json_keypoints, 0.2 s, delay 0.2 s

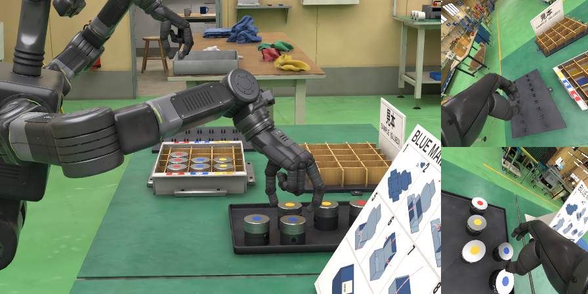R 560 -420 77, 2 -1 -100, 78 -62 2, 58, tips 15 10 124, 24 83 125, 6 84 125, -10 40 66, -21 39 60. L 442 334 257, 0 0 -100, -100 1 0, 13, tips 15 -32 124, 23 -61 125, 6 -61 125, -10 -40 65, -21 -39 60. Base. Camera 233 -1532 486, 17 95 -26, 98 -18 -2
{"right": {"points": [558.2, -418.9, 196.6, 529.7, -395.7, 75.8, 590.8, -444.3, 77.3], "thumb": [14.9, 10.1, 124.0], "index": [24.1, 83.1, 125.3], "middle": [6.0, 83.5, 125.4], "ring": [-9.7, 40.0, 65.9], "little": [-21.0, 39.4, 59.6]}, "left": {"points": [441.9, 334.0, 377.3, 425.0, 333.9, 257.3, 458.4, 333.5, 257.2], "thumb": [14.7, -32.4, 124.4], "index": [23.3, -60.5, 125.1], "middle": [6.2, -61.1, 125.3], "ring": [-9.6, -40.2, 65.5], "little": [-21.2, -39.0, 59.8]}, "base": [0.0, 0.0, 0.000]}

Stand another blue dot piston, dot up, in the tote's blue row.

{"right": {"points": [558.1, -419.8, 192.6, 530.5, -396.7, 71.7, 591.2, -446.0, 73.7], "thumb": [14.9, 10.7, 123.9], "index": [24.1, 83.3, 125.3], "middle": [6.0, 83.1, 125.3], "ring": [-9.7, 39.9, 65.8], "little": [-21.7, 39.5, 59.2]}, "left": {"points": [441.4, 334.2, 377.7, 424.5, 334.0, 257.7, 457.9, 333.6, 257.6], "thumb": [14.8, -33.1, 124.4], "index": [23.2, -60.5, 125.0], "middle": [6.2, -61.2, 125.4], "ring": [-9.6, -40.3, 66.4], "little": [-20.8, -38.7, 59.2]}}
